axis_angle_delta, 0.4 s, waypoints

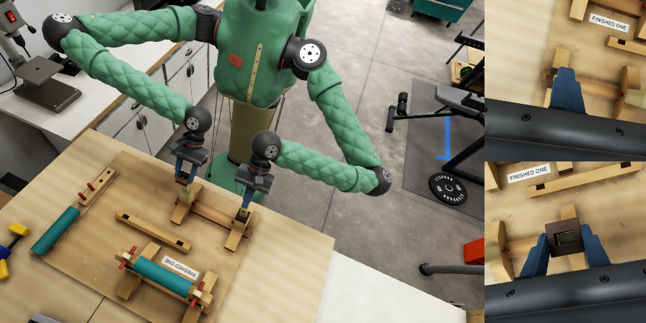R 714 30 226, 51 0 -86, 0 -100 0, 41. L 719 259 242, 54 2 -84, 3 -100 -1, 0. Base. Camera 1084 326 1018, -54 -15 -83, -41 91 10

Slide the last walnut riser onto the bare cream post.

right position: 0.0 -0.1 -0.6; rotation: 0.68 -0.25 -0.68 0.7; gripper: 3.1
left position: 0.0 0.0 0.0
base: 0.0 0.0 0.0
